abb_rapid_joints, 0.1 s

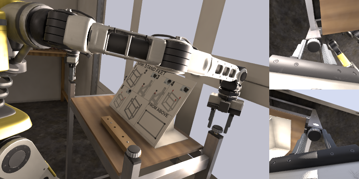R joints 78 72 -88 41 -86 81 153, 391 -663 118, 0 0 -100, -8 -100 0, 47. L joints 85 35 -97 97 -95 81 8, 454 134 116, 0 0 -100, -81 -58 0, 47. Torso joints 402. Base. Camera -331 -621 421, 87 39 -30, 45 -88 14
T_ROB_R: MoveAbsJ [77.8,72.0,-87.7,41.3,-85.7,81.2,153.4], vmax, fine, tool0;
T_ROB_R: g_MoveTo 46.7;
T_ROB_L: MoveAbsJ [85.5,34.9,-96.7,96.6,-94.9,81.4,7.8], vmax, fine, tool0;
T_ROB_L: g_MoveTo 47.4;
Set_torso [402.1];
Set_base [0.0,0.0,0.0];

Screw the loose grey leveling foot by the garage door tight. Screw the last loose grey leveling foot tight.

T_ROB_R: MoveAbsJ [77.6,72.4,-86.7,42.1,-86.4,81.5,126.0], vmax, fine, tool0;
T_ROB_L: MoveAbsJ [85.2,35.0,-95.9,96.7,-94.9,82.1,35.7], vmax, fine, tool0;
Set_torso [399.7];
